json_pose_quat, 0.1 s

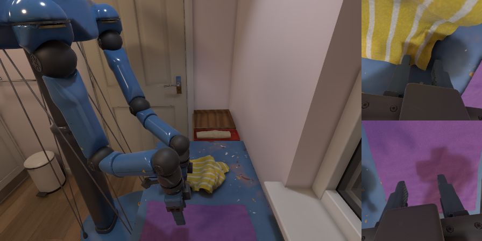R 448 -384 936, 14 0 -99, 0 -100 0, 50. L 440 -173 847, 0 7 -100, -5 -100 -7, 37. Base. Camera 497 -779 1504, -7 87 -48, 100 6 -5
{"right": {"position": [0.448, -0.384, 0.936], "rotation": [0.002, -0.998, -0.002, -0.069], "gripper": 0.050}, "left": {"position": [0.440, -0.173, 0.847], "rotation": [0.036, -0.999, 0.024, -0.002], "gripper": 0.037}, "base": [0.000, 0.000, 0.000]}

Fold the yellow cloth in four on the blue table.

{"left": {"position": [0.440, -0.173, 0.840], "rotation": [0.034, -0.999, 0.024, -0.002]}}
